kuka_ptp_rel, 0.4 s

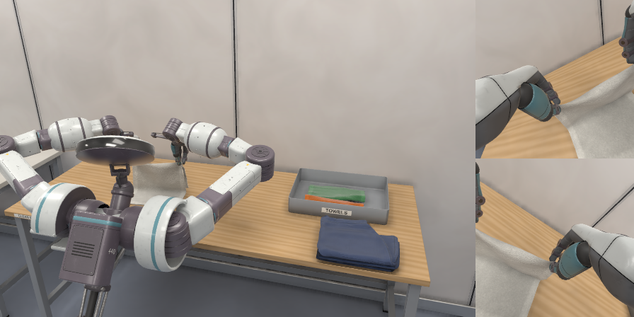R joints 137 26 -85 103 62 -81 75, 799 74 986, 7 7 -100, 99 8 7, 0, tips 23 52 151, 31 72 154, 5 68 153. L joints -21 115 69 113 73 -64 60, 777 306 987, 9 -7 -99, -99 -8 -8, 0, tips 23 -49 152, 30 -68 155, 6 -66 153. Torso joints 252. Base. Camera -904 -743 1799, 88 27 -40, 28 -96 -2

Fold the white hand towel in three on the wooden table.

R: PTP_REL {A1 0.08, A2 -0.37, A3 0.21, A4 -1.01, A5 0.86, A6 -0.22, A7 -0.80}
L: PTP_REL {A1 0.06, A2 0.29, A3 0.01, A4 -0.57, A5 0.30, A6 0.08, A7 -0.33}
